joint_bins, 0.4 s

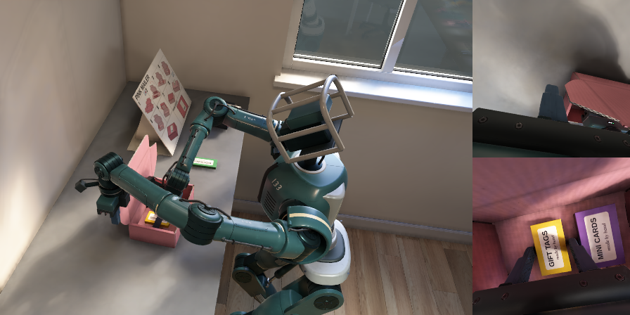R joints 104 8 -110 91 85 -71 91, 493 16 868, 31 -2 -95, -11 -99 -1, 60. L joints 117 21 -114 56 -62 93 -156, 584 185 1029, 0 0 -100, -11 -99 0, 0. Torso joints 310. Base. Camera 245 1042 2031, 1 -77 -64, -99 -8 9

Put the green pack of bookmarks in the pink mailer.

139 131 140 128 140 115 120 139 128 128 128 128 128 128 128 0 128 128 128 128
